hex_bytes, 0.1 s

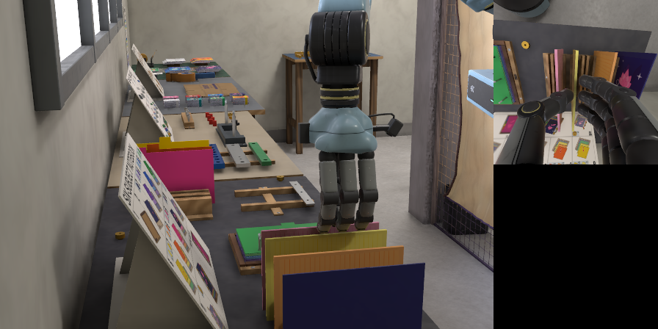R 140 346 976, 0 100 -6, 15 -6 -99, 7, tips 0 -16 176, 30 14 178, 0 14 178, -30 14 178. Camera 526, -1 26 97, 100 2 0

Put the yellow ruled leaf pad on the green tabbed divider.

7FE7FB846834801803F3C800800800800800800800800800800800800
